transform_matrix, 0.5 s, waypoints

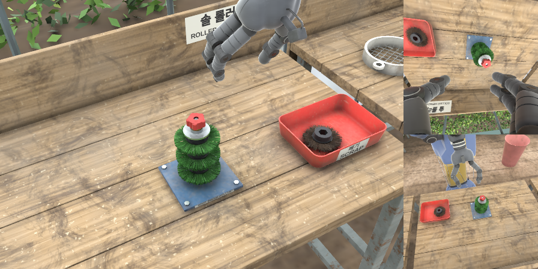R 709 -162 314, 39 4 -92, 22 97 13, 90, tips 0 -57 177, 15 56 178, -15 55 178. Base. Camera 245 347 746, 56 -49 -67, -68 -73 -4
matrix: -0.895 0.218 0.389 0.709 0.253 0.967 0.040 -0.162 -0.367 0.134 -0.920 0.314; gripper: 0.090; thumb: 0.000 -0.057 0.177; index: 0.015 0.056 0.178; middle: -0.015 0.055 0.178
base: 0.000 0.000 0.000

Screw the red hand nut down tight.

done
